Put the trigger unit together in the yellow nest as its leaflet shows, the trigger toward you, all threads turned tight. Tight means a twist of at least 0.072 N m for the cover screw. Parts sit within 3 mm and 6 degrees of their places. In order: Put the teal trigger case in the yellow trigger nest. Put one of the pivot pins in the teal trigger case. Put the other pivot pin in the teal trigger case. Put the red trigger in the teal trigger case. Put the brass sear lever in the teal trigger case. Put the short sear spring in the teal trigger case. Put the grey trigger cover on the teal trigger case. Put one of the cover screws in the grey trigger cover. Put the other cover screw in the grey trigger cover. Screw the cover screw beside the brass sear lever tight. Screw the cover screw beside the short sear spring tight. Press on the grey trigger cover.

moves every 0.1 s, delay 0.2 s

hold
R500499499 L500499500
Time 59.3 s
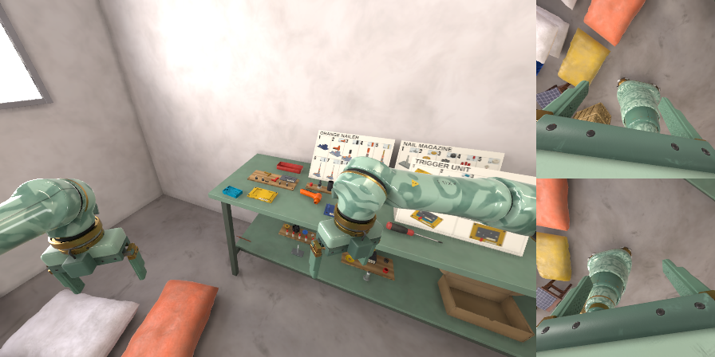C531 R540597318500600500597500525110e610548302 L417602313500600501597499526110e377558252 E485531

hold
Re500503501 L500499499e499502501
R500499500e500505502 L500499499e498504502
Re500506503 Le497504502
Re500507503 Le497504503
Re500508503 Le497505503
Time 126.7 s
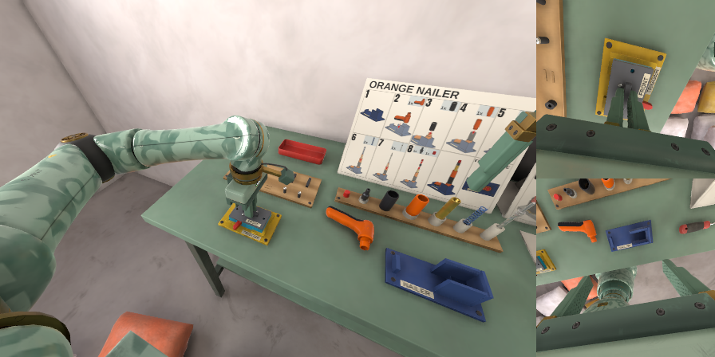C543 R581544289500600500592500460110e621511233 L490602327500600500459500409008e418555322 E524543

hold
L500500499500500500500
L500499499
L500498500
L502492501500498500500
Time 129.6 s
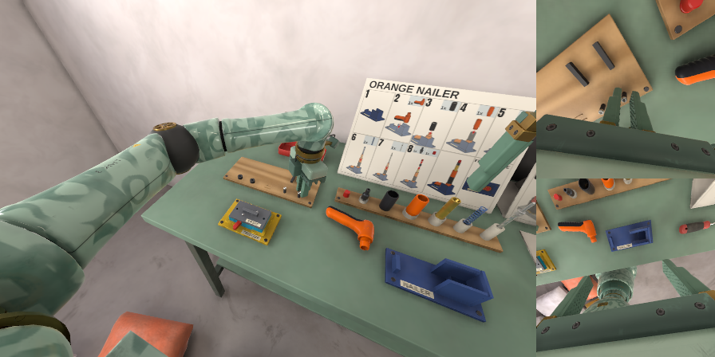C543 R581544289500600500592500460110e621511233 L526604347500600500535500406013e456552326 E524543

hold
L499498499500500500497
L499491499500499500504
L497484497500497500500
L486482488500489500500
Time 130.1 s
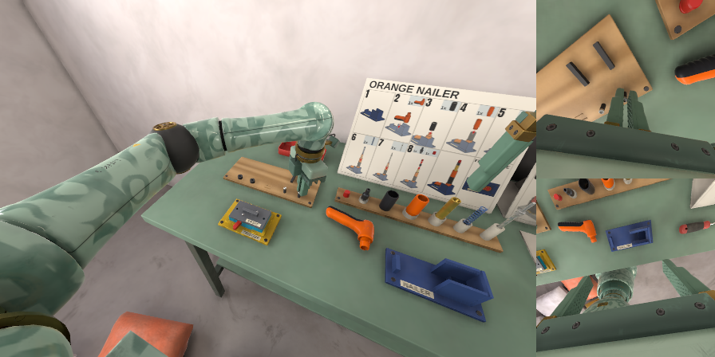C543 R581544289500600500592500460110e621511233 L526604347500600500535500406008e456551326 E524543

L473485477500479500500
L464491470500471500500
L459497466499467500500
L460500465499467500500
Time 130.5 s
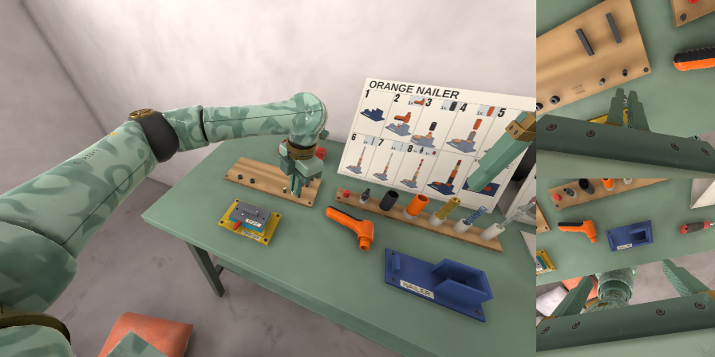C543 R581544289500600500592500460110e621511233 L518597340501600501556501417008e448546328 E524543

L464501468499470501500
L475503478499479501500
L485505487499488500500
L493504494499495500500
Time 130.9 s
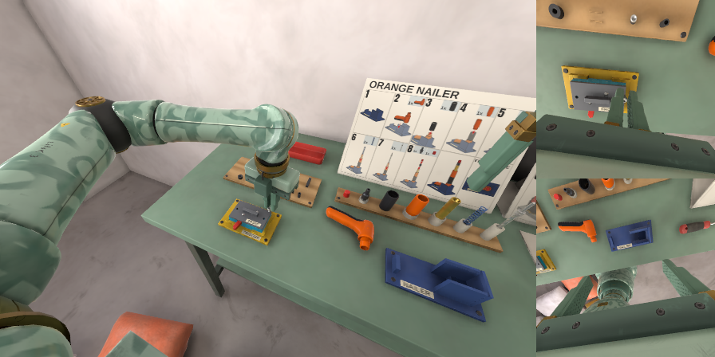C543 R581544289500600500592500460110e621511233 L502597327501600502587500450008e430540327 E524543

hold
L500500499
hold
hold
hold
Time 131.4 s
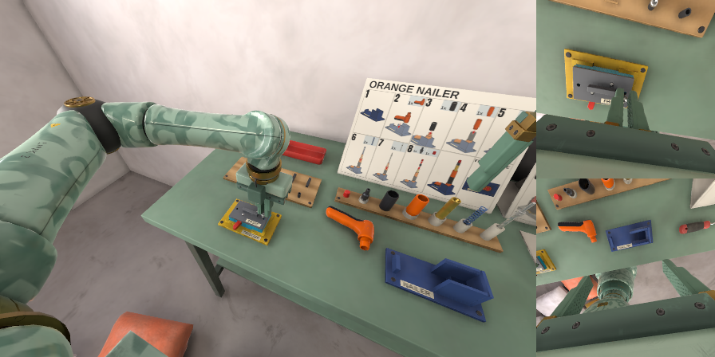C543 R581544289500600500592500460110e621511233 L499599325501600500590500457008e426540326 E524543

L501501500500499500500
L501502500
L501504500
L500505500
L499504500
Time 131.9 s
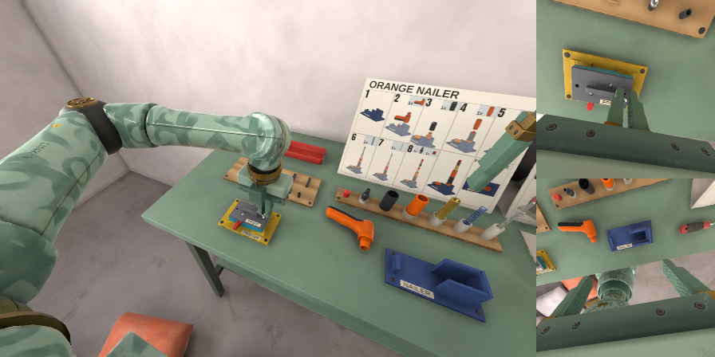C543 R581544289500600500592500460110e621511233 L500600325501600500591500458008e427541326 E524543

L499502500
L500503499
L500503499
L500502499
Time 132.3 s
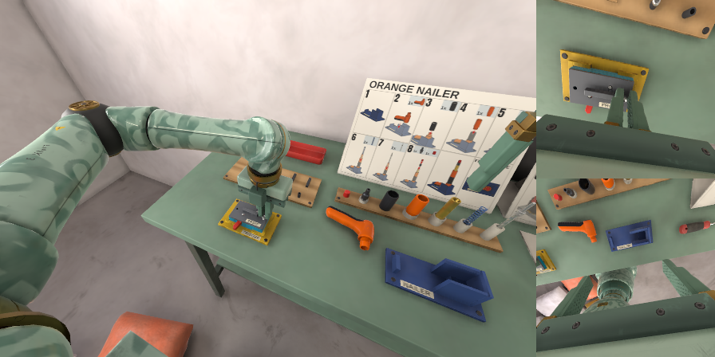C543 R581544289500600500592500460110e621511233 L500601325501600500591500458008e427542326 E524543

L500499499
hold
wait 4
L501499499500512500500
L502499499500525500500
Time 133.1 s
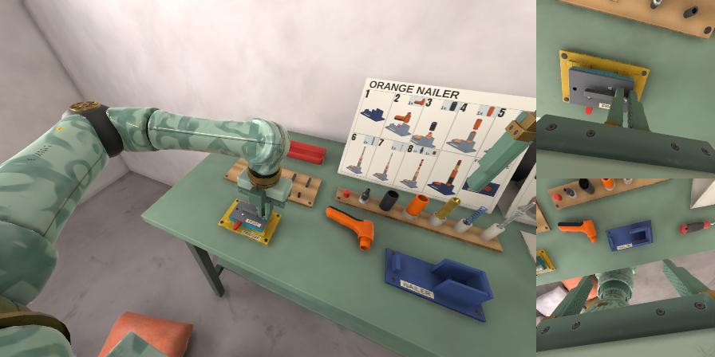C543 R581544289500600500592500460110e621511233 L499602325500600501591500457008e427542326 E524543

L502499498500538500500
L502500497500548500500
L502500497500552500500
L501500496500553500500
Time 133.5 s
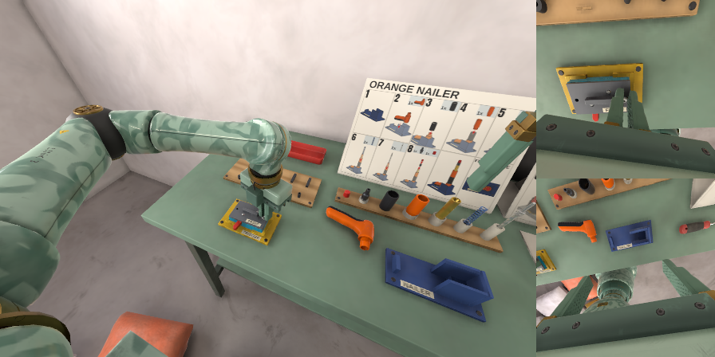C543 R581544289500600500592500460110e621511233 L500602324500600501570500428008e427544326 E524543

L500500496500553500500
L500500496499553500500e500515498
L499500497499553500500e500516497
L499500497500552500500
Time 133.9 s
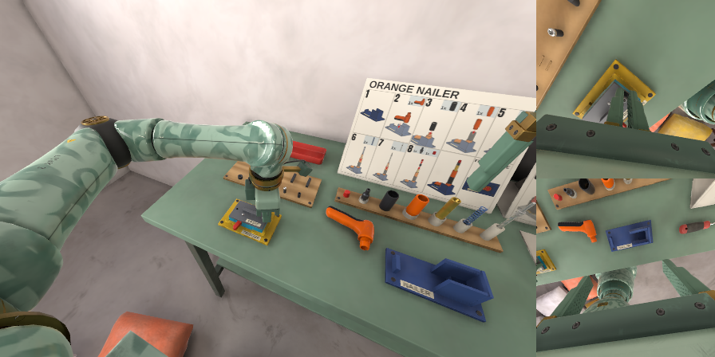C543 R581544289500600500592500460110e621511233 L500602323501600501496501400008e427549326 E524543

L498500497500553500500
L497500498500553500500
L497500499500553500500e499515497
L497500499500553500500
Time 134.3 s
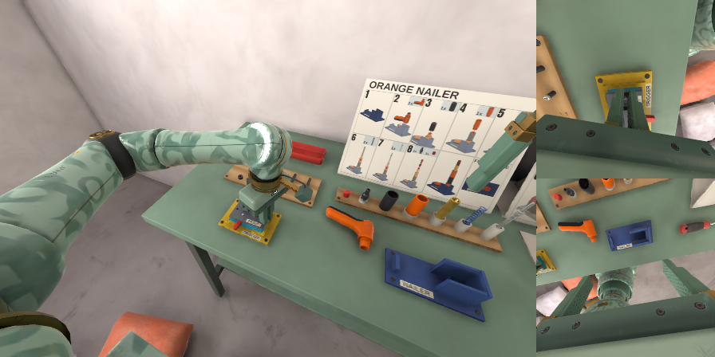C543 R581544289500600500592500460110e621511233 L500602322500600500424501435008e427555325 E524543

L497500500500553500500
L497500501500549500500e501514495
L499500501501530500500
L500500500501510500500
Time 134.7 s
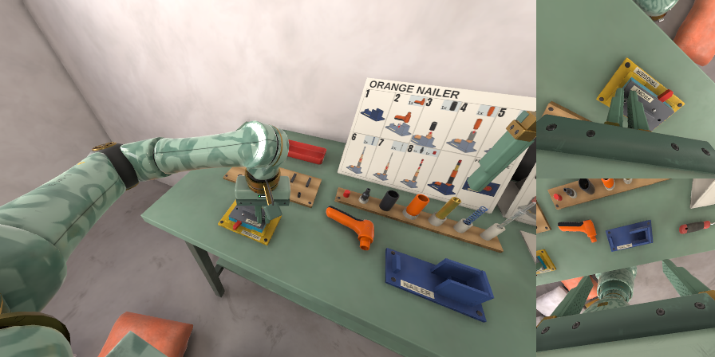C543 R581544289500600500592500460110e621511233 L498602321500600500401500510008e427561323 E524543

hold
hold
L500500500500499500510
L500500500500499500504
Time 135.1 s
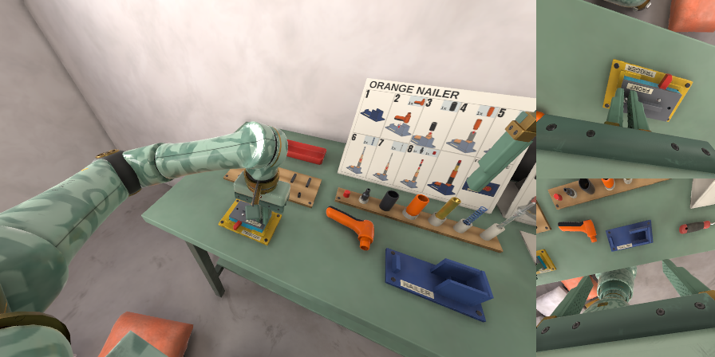C543 R581544289500600500592500460110e621511233 L498602322500600501407500537008e427564323 E524543

L500499501
L501492501500496500500
L502485504500490500500
L507489511500474500500
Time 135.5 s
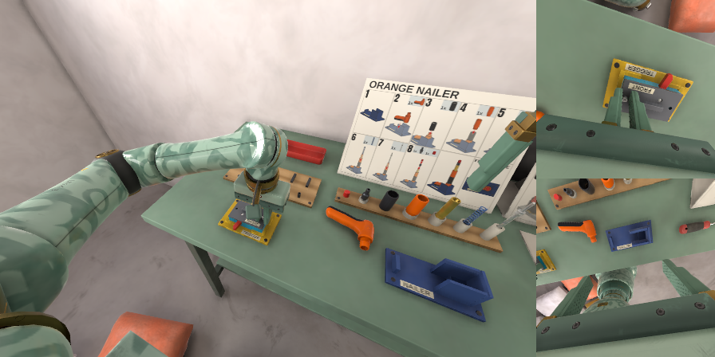C543 R581544289500600500592500460110e621511233 L498602322500600501407500536012e427563322 E524543

L511496518500457500500
L513499523500447500500e511489505
L514499525500444500500
L514499525501444500500
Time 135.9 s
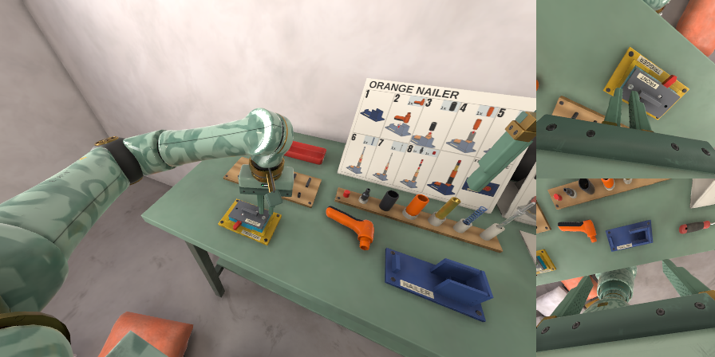C543 R581544289500600500592500460110e621511233 L501598327500600500400500498012e430557325 E524543

L513499524501445500500
L513499524501444500500
L514499524501444500500
L513499523501446500500e516491502
